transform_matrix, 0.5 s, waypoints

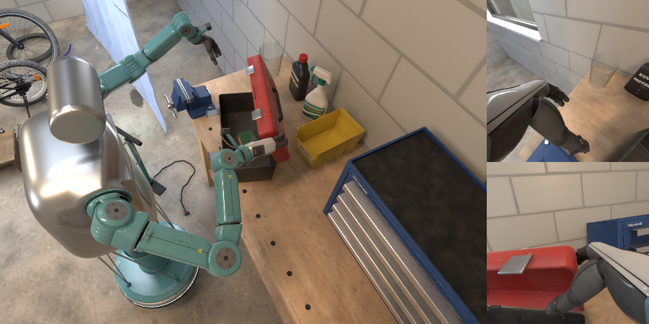R 588 -105 1146, 56 60 -57, 82 -53 24, 83, tips 15 -3 125, 21 94 125, 4 97 126. L 610 412 1105, 29 -49 -82, -48 -82 31, 84, tips 15 3 124, 21 -96 125, 4 -96 125. Camera 215 -677 2027, 24 49 -84, 90 -43 0
right matrix: 0.153 0.815 0.559 0.588 0.600 -0.526 0.603 -0.105 0.785 0.243 -0.570 1.146; gripper: 0.083; thumb: 0.015 -0.003 0.125; index: 0.021 0.094 0.125; middle: 0.004 0.097 0.126
left matrix: 0.828 -0.477 0.294 0.610 -0.301 -0.821 -0.485 0.412 0.473 0.313 -0.824 1.105; gripper: 0.084; thumb: 0.015 0.003 0.124; index: 0.021 -0.096 0.125; middle: 0.004 -0.096 0.125

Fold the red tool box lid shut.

right matrix: -0.165 0.842 0.514 0.550 0.724 -0.251 0.643 -0.087 0.670 0.478 -0.568 1.126; gripper: 0.084; index: 0.021 0.096 0.125; middle: 0.004 0.096 0.126
left matrix: 0.828 -0.477 0.294 0.610 -0.301 -0.822 -0.484 0.412 0.473 0.313 -0.824 1.105; thumb: 0.015 0.002 0.125
